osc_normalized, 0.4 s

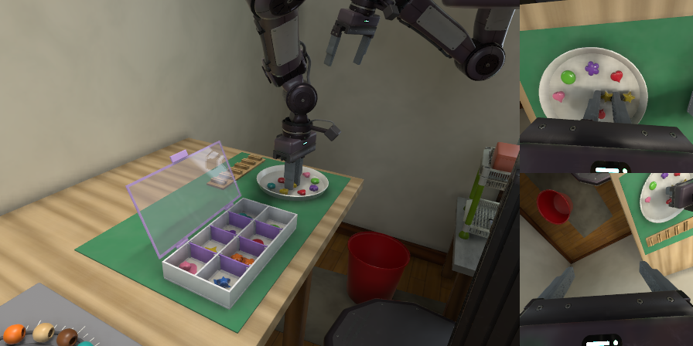R 377 -74 1066, 26 -4 -97, 25 97 2, 110. L 357 178 803, 0 0 -100, 2 100 0, 19. Camera -19 819 1169, 54 -73 -42, -79 -61 3

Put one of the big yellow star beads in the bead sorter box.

[0.000, 0.000, 0.000, 0.000, 0.000, 0.000, -1.00, -0.019, 0.393, 0.234, 0.005, -0.032, 0.050, 0.99]
